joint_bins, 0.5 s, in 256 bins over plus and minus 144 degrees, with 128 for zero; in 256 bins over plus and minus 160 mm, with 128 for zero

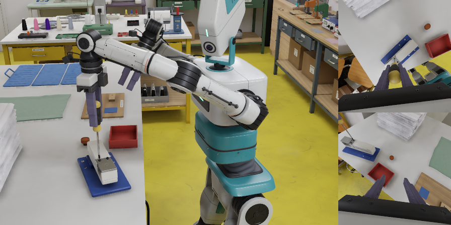R joints 106 64 -58 132 -80 99 53, 389 -216 201, 52 16 -84, 29 -96 0, 66. L joints 126 15 -109 50 -58 105 4, 549 162 225, 0 0 -100, -49 -87 0, 29. Torso joints 396. Base. Camera 646 1449 791, -23 -89 -39, -97 26 -1

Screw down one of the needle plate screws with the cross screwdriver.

128 128 128 128 128 128 128 131 131 127 121 128 134 126 181 20 128 128 128 128
